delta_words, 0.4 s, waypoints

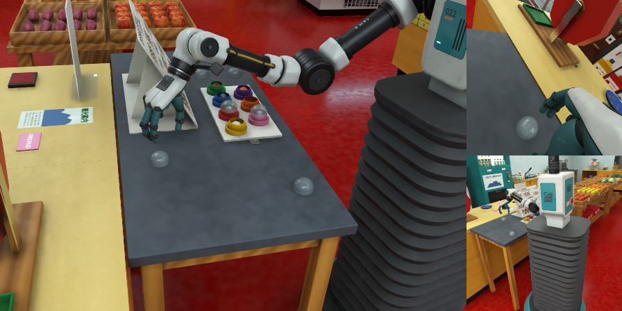R -137 563 962, 0 100 -1, -70 0 -72, 62, tips 15 8 124, 24 85 126, 6 85 126, -10 40 66, -21 39 60. Base. Camera 1463, 3 55 84, 100 -5 0

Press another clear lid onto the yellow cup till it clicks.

R right 6 up 5 near 4 tipaway 0 open 1t500500500i500500500m500500500r500500500l500500500 B519480523
